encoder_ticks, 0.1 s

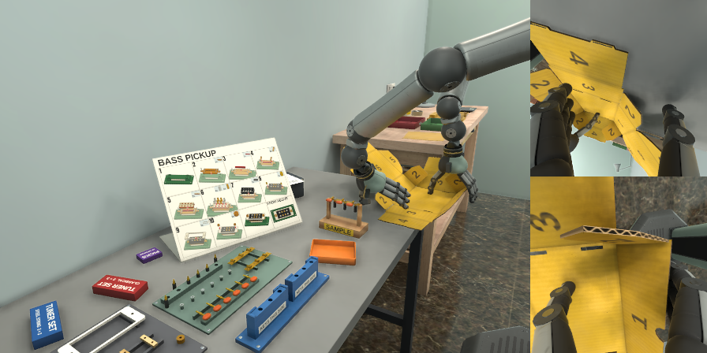R joints 77 8 -122 96 -62 -12 3, 371 -49 22, -7 -9 -99, -99 9 7, 125, tips 0 -74 144, 23 69 147, 0 69 146, -23 69 147. L joints 73 33 -116 58 -43 44 -53, 539 197 47, -22 -60 -77, 97 -3 -25, 126, tips 0 75 145, 23 -74 147, 0 -74 147, -23 -74 147. Torso joints 861. Base. Camera 180 1351 516, 56 -77 -31, -81 -58 -4
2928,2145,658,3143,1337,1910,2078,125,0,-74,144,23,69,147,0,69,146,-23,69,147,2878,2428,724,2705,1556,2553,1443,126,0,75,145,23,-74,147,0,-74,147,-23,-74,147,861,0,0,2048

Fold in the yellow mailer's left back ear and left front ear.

2916,2142,657,3101,1341,1965,2037,110,0,-58,149,23,69,147,0,69,147,-23,69,147,2874,2380,684,2635,1555,2644,1400,126,0,75,146,23,-74,147,0,-73,147,-23,-73,147,860,0,0,2048
